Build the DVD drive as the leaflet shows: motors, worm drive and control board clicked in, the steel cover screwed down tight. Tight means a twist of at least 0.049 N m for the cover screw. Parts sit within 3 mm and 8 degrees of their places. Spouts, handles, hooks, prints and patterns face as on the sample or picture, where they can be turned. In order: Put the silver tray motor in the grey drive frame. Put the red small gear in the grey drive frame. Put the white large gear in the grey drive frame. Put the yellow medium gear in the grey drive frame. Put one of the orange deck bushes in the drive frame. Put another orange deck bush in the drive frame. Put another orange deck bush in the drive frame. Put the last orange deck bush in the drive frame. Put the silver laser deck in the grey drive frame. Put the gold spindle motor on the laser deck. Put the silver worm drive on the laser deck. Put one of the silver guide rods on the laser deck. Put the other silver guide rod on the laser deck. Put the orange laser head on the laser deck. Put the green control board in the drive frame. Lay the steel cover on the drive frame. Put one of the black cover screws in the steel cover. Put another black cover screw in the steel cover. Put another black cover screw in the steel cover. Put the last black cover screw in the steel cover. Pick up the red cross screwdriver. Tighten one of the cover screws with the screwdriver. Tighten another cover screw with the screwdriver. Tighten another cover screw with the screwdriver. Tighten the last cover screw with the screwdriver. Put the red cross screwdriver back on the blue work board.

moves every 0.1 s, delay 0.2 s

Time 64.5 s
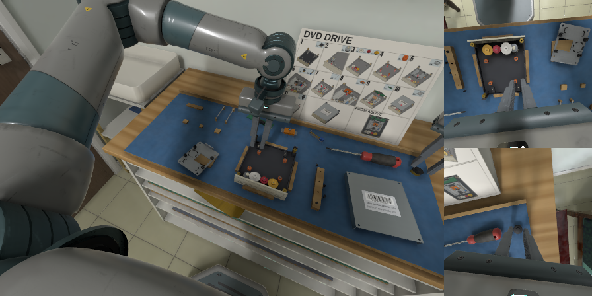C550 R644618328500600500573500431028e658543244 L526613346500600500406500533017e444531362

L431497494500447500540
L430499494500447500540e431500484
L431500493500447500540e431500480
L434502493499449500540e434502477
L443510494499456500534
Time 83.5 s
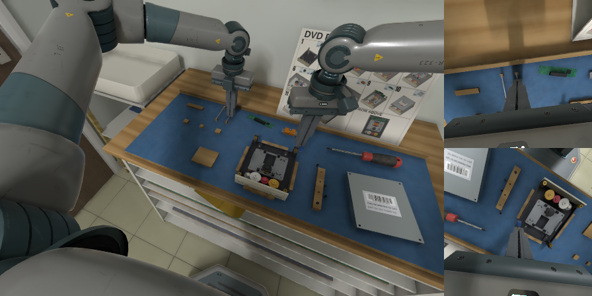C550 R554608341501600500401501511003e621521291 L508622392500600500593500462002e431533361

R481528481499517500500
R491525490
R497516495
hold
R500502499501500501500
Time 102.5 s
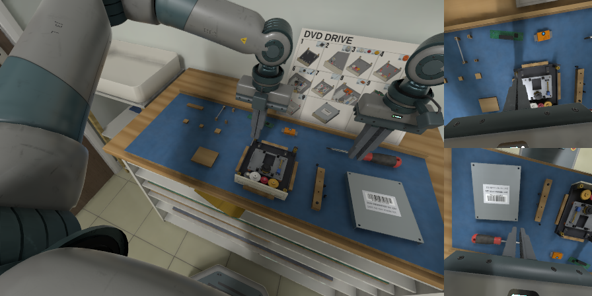C550 R592607331500600500406500533009e643521266 L526608349499600500592501461002e443520359

L506526481
L502521491500500499500
L500512496
hold
hold
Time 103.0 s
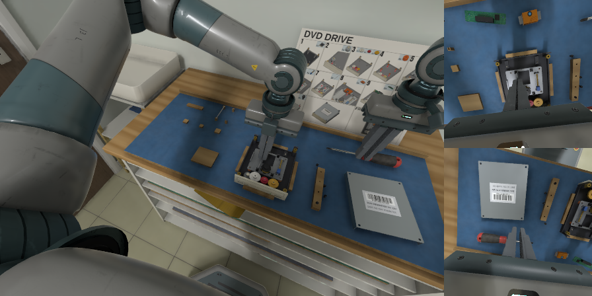C550 R596607331500600500406500533009e645522263 L530617338499600500592500461002e453523360

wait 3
R498499500 L499500500
L498500500
R498499500
hold
L499499500
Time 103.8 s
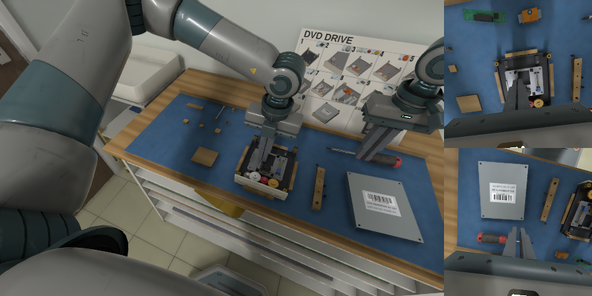C550 R596607331500600500406500533009e645522263 L530618338500600500592500461002e453524360

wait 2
L499500500
L499501500
L499503501
L499504500500499500500
L499504500e500502501
Le501500500
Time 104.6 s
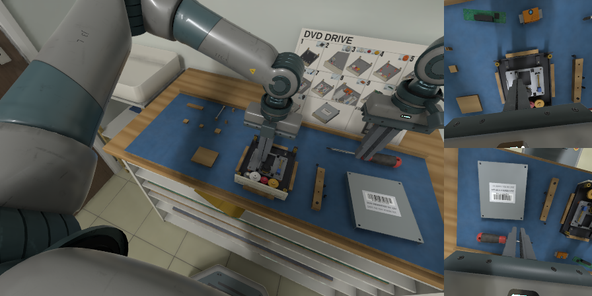C550 R596607331500600500406500533009e645522264 L530619339500600500592500461002e453524360

L499502499500500500510
L499500499500500500507
hold
hold
hold
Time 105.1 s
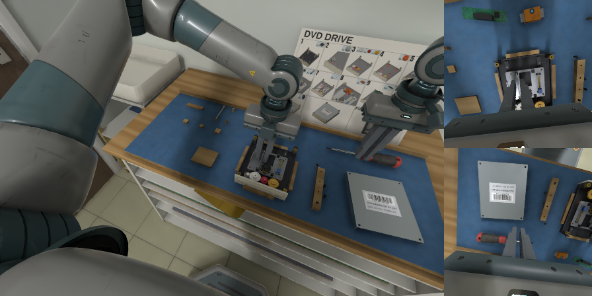C550 R596607331500600500406500533009e645522264 L530620339500600500592500461007e453524360

hold
L499492499
L499484501
L496472507
L491464516
L482468531
L474478544500500500508
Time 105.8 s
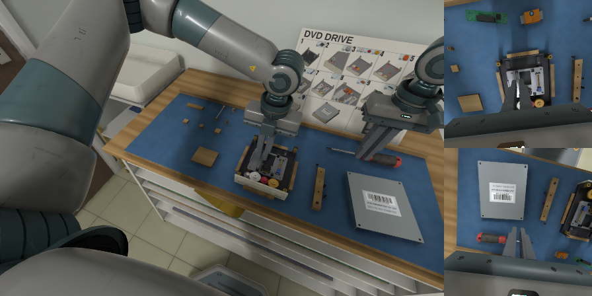C550 R596606331500600500406500533009e645522264 L530616339500600500592500461007e452522359

L469488555
L466495560e462507500
L465498561
L465499562
R499499499 L465499562
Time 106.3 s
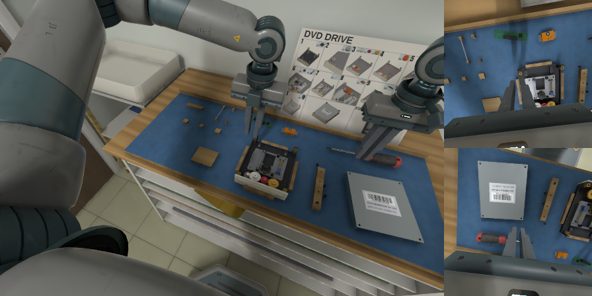C550 R596606331500600500406500533009e645522263 L521608356500600500592500461015e438521359

L465499562
L465500562
L466504560
L471514552
L476524541
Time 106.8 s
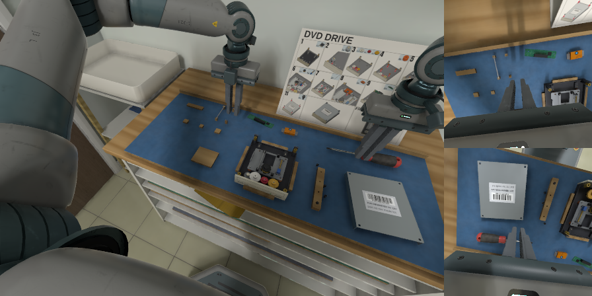C550 R596607331500600500406500533009e645522264 L507608380500600499592500461015e427525358

L485527526e502516504
L492525513
L497516505
hold
hold
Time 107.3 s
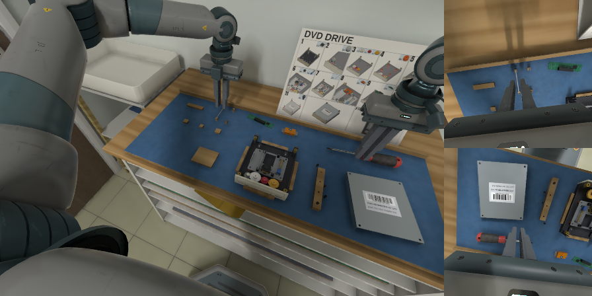C550 R596607331500600500406500533009e645522263 L499616396500600499592500461015e424531359

L500500499
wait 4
L500499498
hold
hold
L500498499
hold
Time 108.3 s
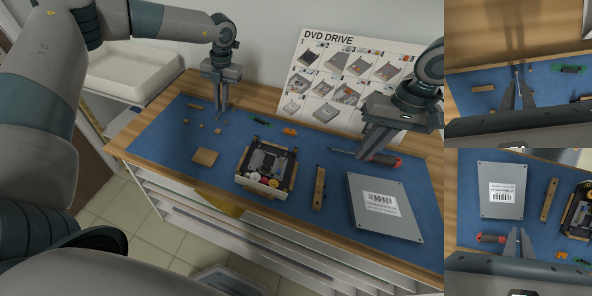C550 R596607331500600500406500533009e645522264 L499618396500600500592500461015e424532359

hold
L500503499
L500508498
L500510498500499500500
L500509498
L499505499
hold
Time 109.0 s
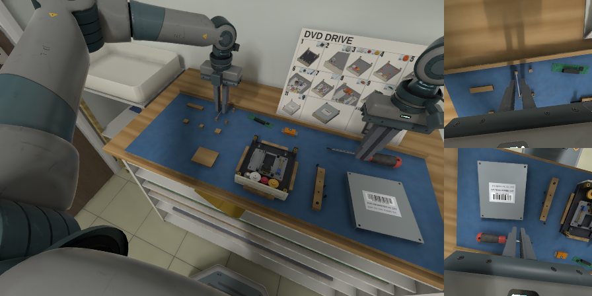C550 R596607331500600500406500533009e645522263 L499621396500600500592500462015e424533360

hold
L500500499500500500485
L500499499
L500499499
hold
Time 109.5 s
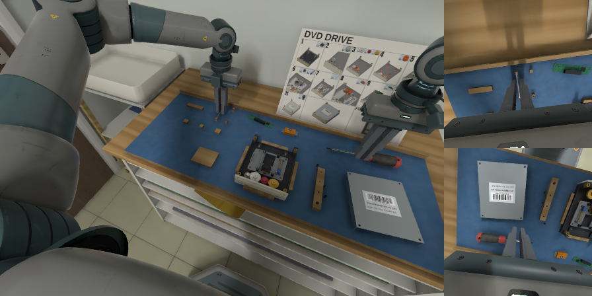C550 R596607331500600500406500533009e645522264 L499622396500600500593500462002e424534360

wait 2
L500494499
L500486499
L501473497
L504462493500500499500
L514462479499500496500
L524469462497500493500
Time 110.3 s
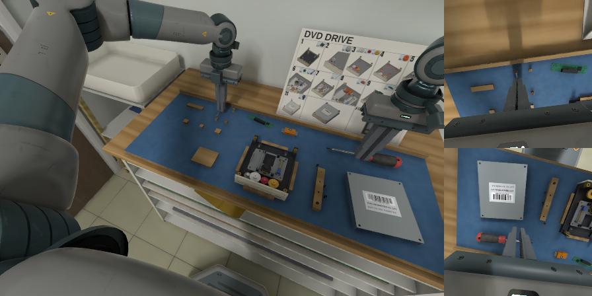C550 R596607331500600500406500533009e645522263 L499617396500600500592500462002e424533359

L533480448496500491500e499492498
L539489440495500489500e500496499
L541495437494501489500e503501501
L542497436494501488500e504504502
L542498435494501488500e507506503
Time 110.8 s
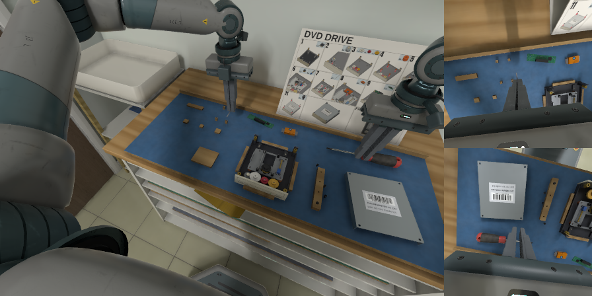C550 R596607331500600500406500533009e645522264 L510608380510599497592490462002e422527358

L541498435494500488500e509505503
L542498435494500487500e511507504
L542498435494500487500e514506504
L541501436494500488500
L539505438495501488500
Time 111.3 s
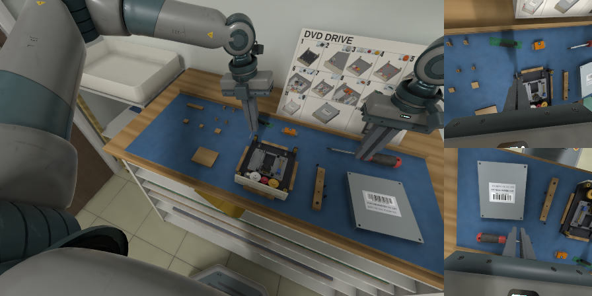C550 R596607331500600500406500533009e645522264 L526607355526596490589472463002e425528359

L532516450496501490500
L523526463497501493500
L513529479
L506525489
L501515496
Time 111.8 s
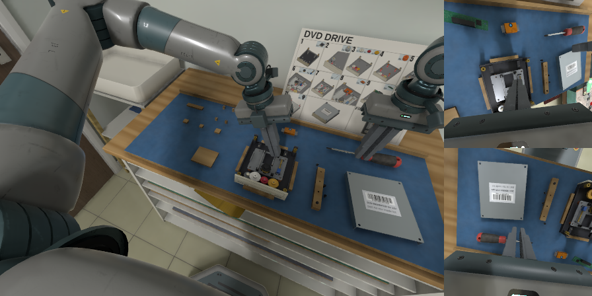C550 R596606331500600500406500533009e645522264 L539612336538591484584459464002e432532361

hold
L499502499
hold
hold
hold
hold
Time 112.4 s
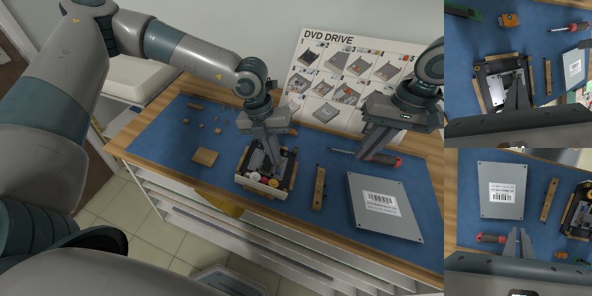C550 R596606331500600500406500533009e645522264 L540618334539591484584458464002e434537362

L499499500
hold
hold
L499500500
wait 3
L500502499500499499500
L500503499
L500505499
L500504499500500500500
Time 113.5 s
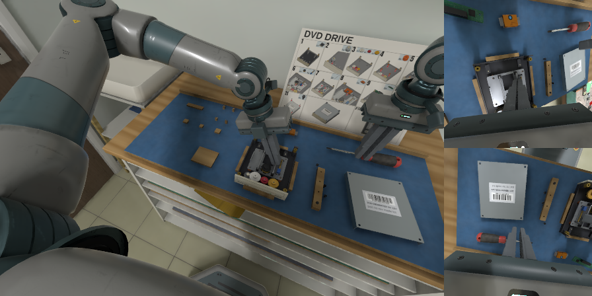C550 R596607331500600500406500533009e645522264 L540618334539591484584458465002e434537362

hold
L499502499500500500510
L500500499500500500506
L499500499
hold
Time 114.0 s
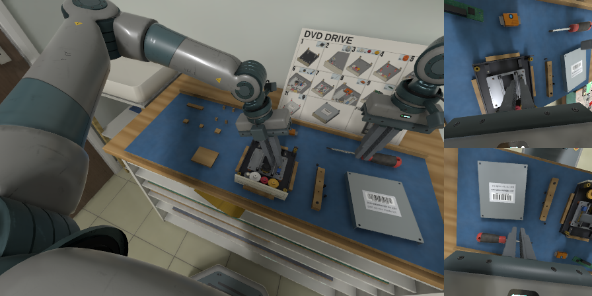C550 R596607331500600500406500533009e645522264 L541619334539591484584458465012e434538362

hold
hold
hold
hold
hold
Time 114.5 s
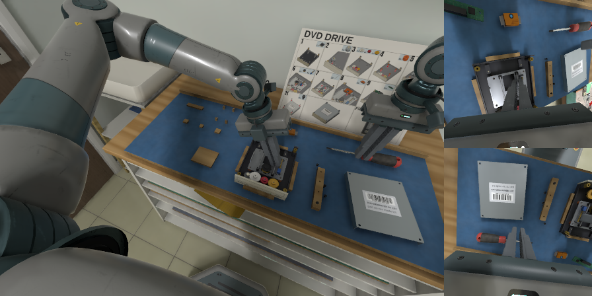C550 R596607331500600500406500533009e645522264 L540620334539591484584458465005e434538362

hold
hold
hold
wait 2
R493499506500500500539 L497494500
R485500514 L493486502e493492498
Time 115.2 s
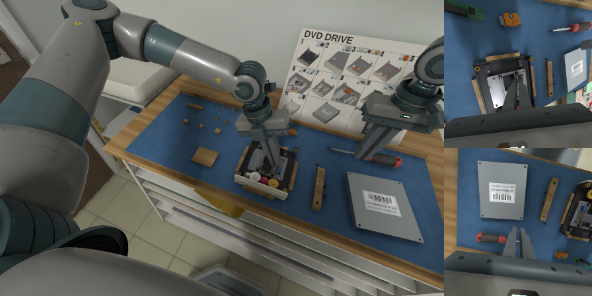C550 R596607331500600500406500533009e645522264 L540620334539591484584458465005e434538362

R473500527 L487474506e484485496
R463500538 L479466510500501501500e478479493
R456501545 L467467520502503504500e471481492
R452501548 L457474529503504507500e469485491
R451501549 L450484538504506510500e469489491
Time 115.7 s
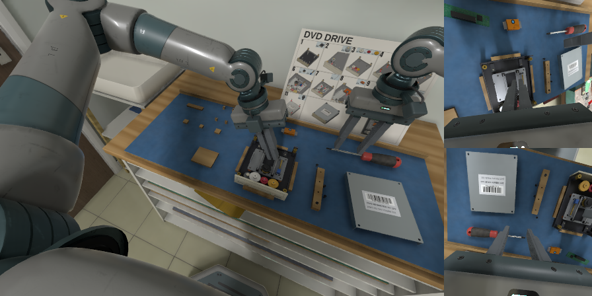C550 R588607339500600500406500533048e640522272 L536612337539591484584458465005e429534361

R451501549 L446492542505506512500
R452502549 L445497544506507512500
R454503548 L444498544506507512500
R460513541 L444499545507507512500
R469524531 L444499545507507513500e481496493
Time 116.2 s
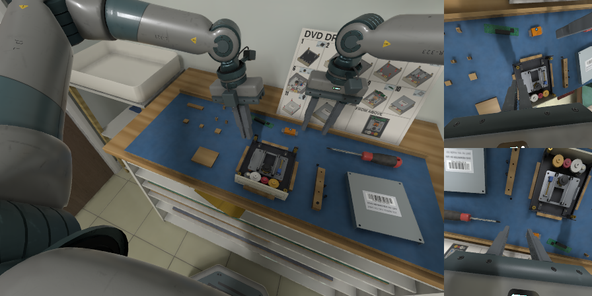C550 R569608359500600499406500533048e622523291 L517607352525596487585472456005e417529357

R481529519 L445499545508507513500e483495493
R491526509 L447498544508507512500e485495493
R497517503 L451498541507506511500e486498494
L456498536506506510500e489498495
L466498528505505508500e491498496
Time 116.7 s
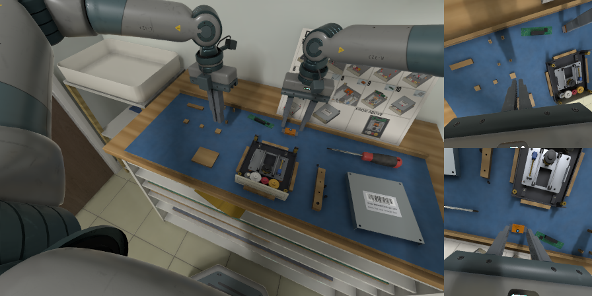C550 R559616369500600499406500533048e608530302 L495607369509599494583489446005e408528353

L476499520
L486499511503502503500
hold
hold
hold
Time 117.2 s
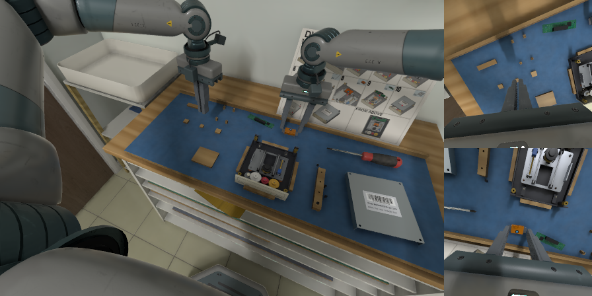C550 R559618369500600500406500533048e608532302 L484607379501600499581499441005e404527351

hold
hold
hold
R501499498 L502498498
R502498498
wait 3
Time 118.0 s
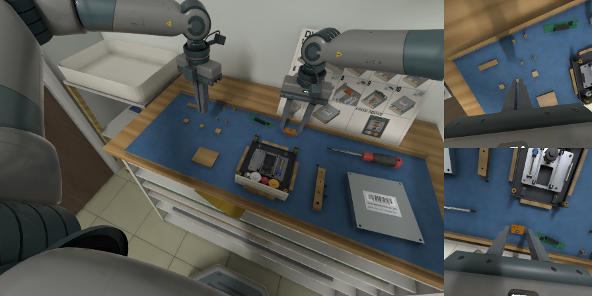C550 R559618369500600500406500533048e608532302 L484607379500600500581500441005e404527351

hold
R500504498
R500509498
R500511498
R500510499
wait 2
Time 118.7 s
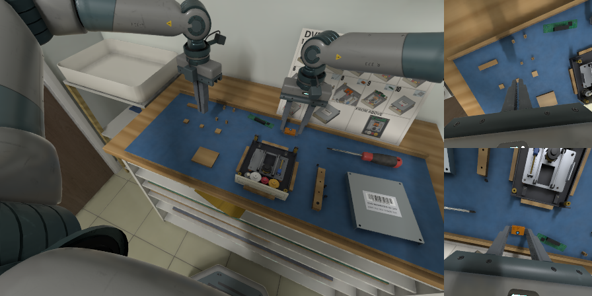C550 R559620369500600500406500533048e609533302 L484607379500600500581500441005e404527351

hold
R501500498500500500460
R501499498500500500460
R501499498500500500465
hold
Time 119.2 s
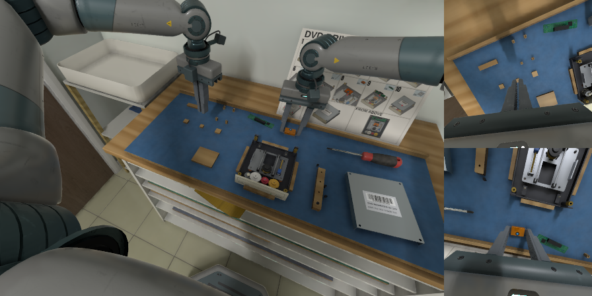C550 R559622369500600500406500533035e609534302 L484607379500600500581500441005e404527351

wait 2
R500494499
R500487499
R500474499500499500500
R499463497500496500500
R496461493500482500500e499478495
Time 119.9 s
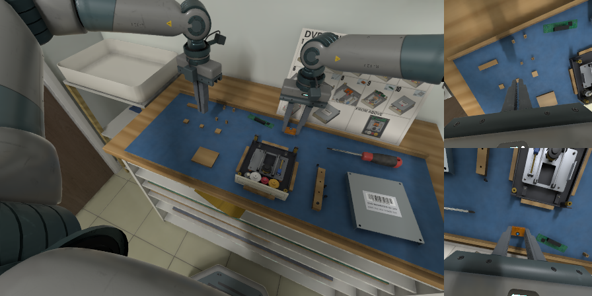C550 R559620369500600500406500533035e609533302 L484607379500600500581500441005e404527351

R492465487500467500500e501483495
R488477482500453500500e503491496
R486487479500445500500e505499497
R485495477499442500500
R485498477499441500500
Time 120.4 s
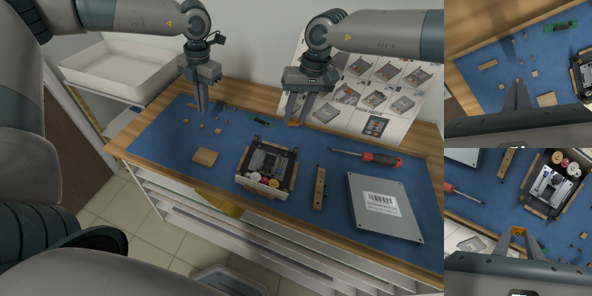C550 R557607366500600500400500498035e609526300 L484607379500600500581500441005e404527351

R485499477499440501500
R485499477500440501500
R485499477500440501500
R485499477500440500500
R484499477500440500500e500505501
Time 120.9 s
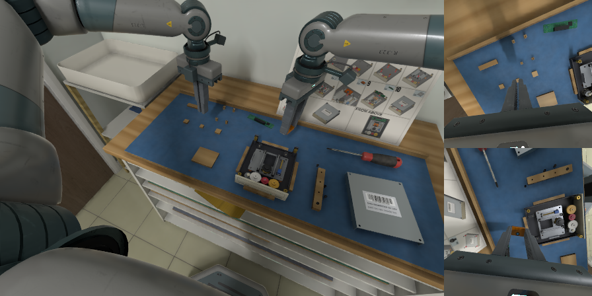C550 R551607357500600500433500426035e612528299 L484607379500600500581500441005e404527351

R485499477500440500500e500505501
R485499478500440500500e500505501
R485499477499440500500e500508502
R485499477499440500500e498507503
R485499477499440500500
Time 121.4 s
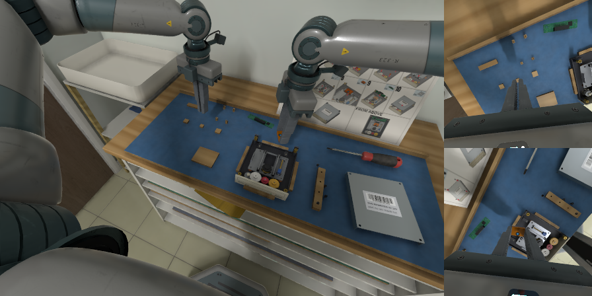C550 R544607349500600501508501400035e613529299 L484607379500600500581500441005e404527351

R485500478500440500500
R485504478500442501500
R487512481500451501500
R490521484499462500500
R494524490499476500500
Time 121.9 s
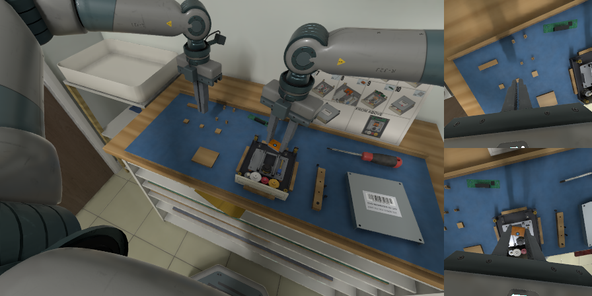C550 R538607340500600500578500437035e613532300 L484607379500600500581500441005e404527352

R497521494500487500500
R499514497
hold
hold
hold
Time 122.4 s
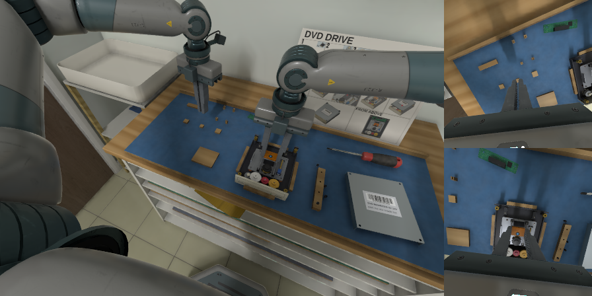C550 R536615337500600500592500461035e612538301 L484607379500600500581500441005e404527351

hold
R501500498
R501502498500501500500
R501504498
R501506498
R501505499
hold
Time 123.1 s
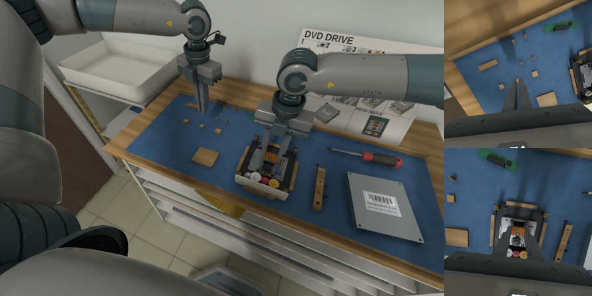C550 R536616337500600500592500460035e613539301 L484607379500600500581500441005e404527352

R500501499500500500510
R500500499500500500507
hold
hold
hold
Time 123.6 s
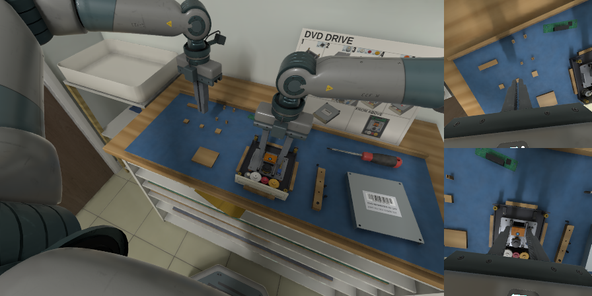C550 R536618337500600500592500460042e613540301 L484607379500600500581500441005e404527352

hold
R501492499
R502485498501501500500e500487498 L502499499500500500540
R506475497501509500500e504483495 L510499499500500500540
R512470494500519500500e509480491 L520499500500500500540
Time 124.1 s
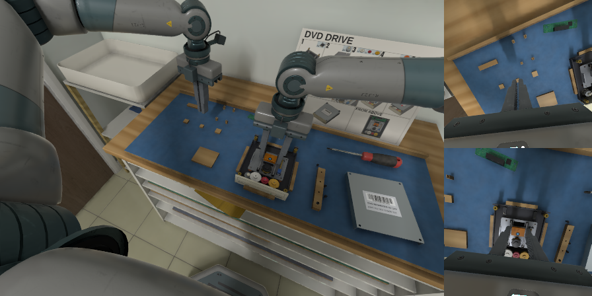C550 R536618337500600500592500460042e613540301 L484607379500600500581500441005e404527352

R521474491500533500500e516481486 L537500501500500500513
R529482488500545500500 L551500502
R534491486500553500500 L562501503
R536495486500557500500 L566501504
R536497485500559500500 L567501504
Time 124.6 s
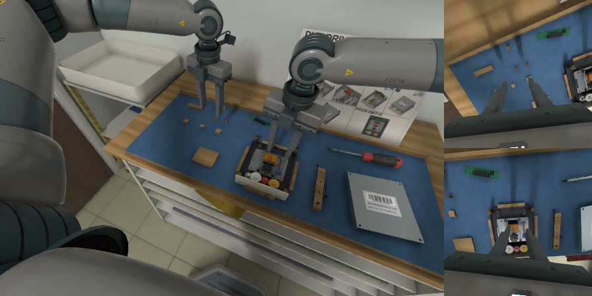C550 R542609335500600500576500436042e617532297 L493607380500600500581500441057e413526355

R535498485500559500500e526493476 L567501503
R535498484500559500500e527493474 L567501503
R536498485500559500500e526492473 L566503503
R536498485500559500500e526493472 L555514503
R536499485500559500500e525495472 L542524502
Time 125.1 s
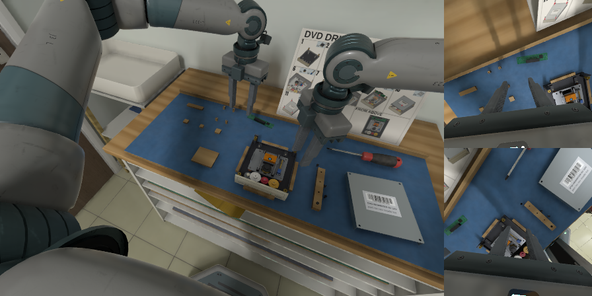C550 R555607330500600500508500400042e628529287 L518608382500600499581500441057e437527360

R536499485500559500500e523495472 L525529501
R535499485500559500500 L513525500
R535498485500559500500 L505516499
R535498485500559500500
R535498485500559500500e519497471
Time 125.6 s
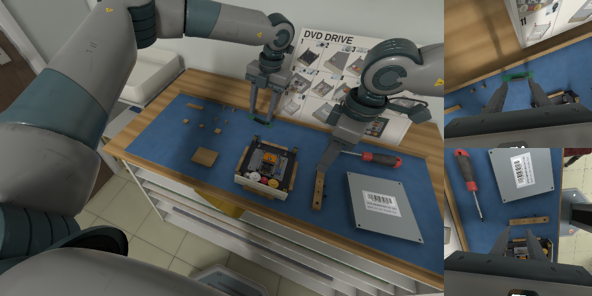C550 R569607325500600500434500425042e638526276 L534616383500600500581500441057e453532361

R535498486500559500500e518495470
R532498486499555500500
R529498488499549500500
R523498490499538499500 L499499500
R516499493500528499500
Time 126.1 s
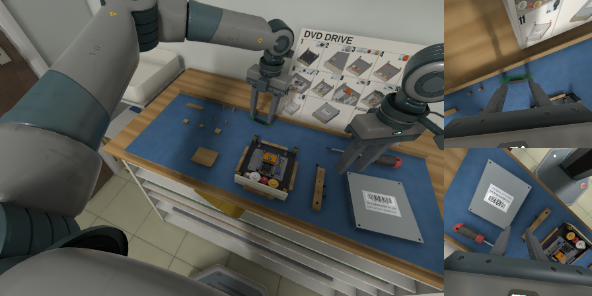C550 R582607320500600500401500487042e646524263 L535618383500600500581500441057e454533362

R509499495500516499500
hold
R501499499
hold
hold
